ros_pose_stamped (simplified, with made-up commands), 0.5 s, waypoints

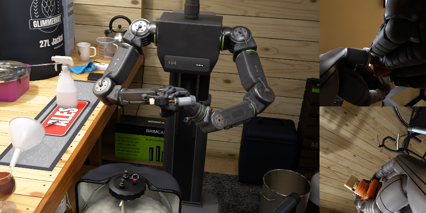R 597 -37 1165, 67 -4 74, 71 31 -63, 18, tips 14 18 104, 14 60 105, 5 38 53, -9 36 47, -18 35 43. L 645 -27 1189, 65 -76 6, 33 21 -92, 15, tips 13 -23 105, 17 -50 105, 4 -52 105, -10 -50 101, -23 -47 92. Camera 1878 141 1762, -89 -13 -43, -16 99 3
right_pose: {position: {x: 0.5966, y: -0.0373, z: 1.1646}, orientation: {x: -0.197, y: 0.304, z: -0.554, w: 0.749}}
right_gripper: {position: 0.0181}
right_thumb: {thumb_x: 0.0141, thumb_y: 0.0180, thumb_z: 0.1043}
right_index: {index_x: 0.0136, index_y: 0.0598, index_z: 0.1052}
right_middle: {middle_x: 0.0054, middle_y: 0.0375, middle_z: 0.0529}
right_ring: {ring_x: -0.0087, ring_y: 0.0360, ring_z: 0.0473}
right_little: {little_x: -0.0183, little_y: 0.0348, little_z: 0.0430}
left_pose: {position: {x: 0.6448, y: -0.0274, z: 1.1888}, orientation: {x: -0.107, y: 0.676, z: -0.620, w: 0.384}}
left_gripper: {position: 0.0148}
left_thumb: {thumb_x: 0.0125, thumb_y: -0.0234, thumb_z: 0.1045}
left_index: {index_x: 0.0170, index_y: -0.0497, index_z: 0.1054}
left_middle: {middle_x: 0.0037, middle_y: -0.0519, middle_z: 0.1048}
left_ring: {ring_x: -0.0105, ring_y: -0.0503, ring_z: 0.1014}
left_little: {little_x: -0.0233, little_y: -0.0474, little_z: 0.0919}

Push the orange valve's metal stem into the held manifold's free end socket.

right_pose: {position: {x: 0.5925, y: -0.0295, z: 1.1657}, orientation: {x: -0.197, y: 0.304, z: -0.553, w: 0.751}}
right_gripper: {position: 0.0030}
right_thumb: {thumb_x: 0.0153, thumb_y: 0.0520, thumb_z: 0.0903}
right_index: {index_x: 0.0184, index_y: 0.0248, index_z: 0.0891}
right_ring: {ring_x: -0.0090, ring_y: 0.0355, ring_z: 0.0469}
right_little: {little_x: -0.0180, little_y: 0.0347, little_z: 0.0429}
left_pose: {position: {x: 0.6458, y: -0.0297, z: 1.1888}, orientation: {x: -0.110, y: 0.674, z: -0.620, w: 0.387}}
left_gripper: {position: 0.0006}
left_thumb: {thumb_x: 0.0152, thumb_y: -0.0573, thumb_z: 0.0886}
left_index: {index_x: 0.0166, index_y: -0.0289, index_z: 0.0956}
left_middle: {middle_x: 0.0035, middle_y: -0.0433, middle_z: 0.1012}
left_ring: {ring_x: -0.0098, ring_y: -0.0470, ring_z: 0.1002}
left_little: {little_x: -0.0232, little_y: -0.0481, little_z: 0.0919}
